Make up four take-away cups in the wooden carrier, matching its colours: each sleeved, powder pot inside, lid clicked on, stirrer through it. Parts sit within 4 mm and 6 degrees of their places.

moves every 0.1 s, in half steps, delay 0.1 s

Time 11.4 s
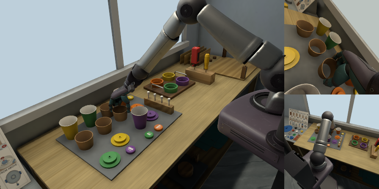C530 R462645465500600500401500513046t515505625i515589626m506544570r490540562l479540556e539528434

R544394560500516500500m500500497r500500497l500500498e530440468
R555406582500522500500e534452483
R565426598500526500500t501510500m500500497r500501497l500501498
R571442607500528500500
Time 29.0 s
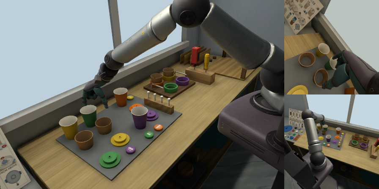C530 R438622438500600500404500526061t515495624i515598625m506544574r490541566l479539559e530522395

R435530392500482500500
R454562420500486500500
R475592454
R492598481499496502500
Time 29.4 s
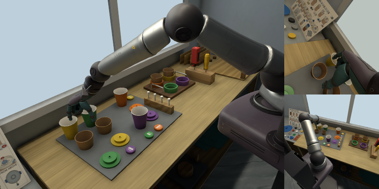C530 R427629421501600500401501516061t515495624i515598625m506544574r490541566l479539559e525530388

R501582496
R501548498
R503522500
hold
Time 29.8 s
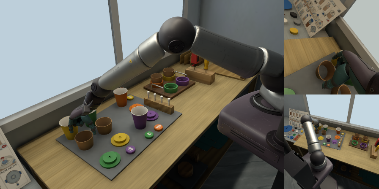C530 R427642420500600500401500515061t515495624i515598625m506544574r490541566l479539559e520539390

hold
hold
R502516501t500505500i500494500
R502534501502500501500
R502544501t500505500i500495500e490528515
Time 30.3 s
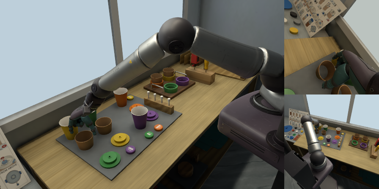C530 R426643420500600500401500515059t515496624i515597625m506544574r490541566l479539559e520539390

R502536501t500505500i500495500
R503522502t500505500i500495500
Rt500505500i500495500
Rt500502500i500497500
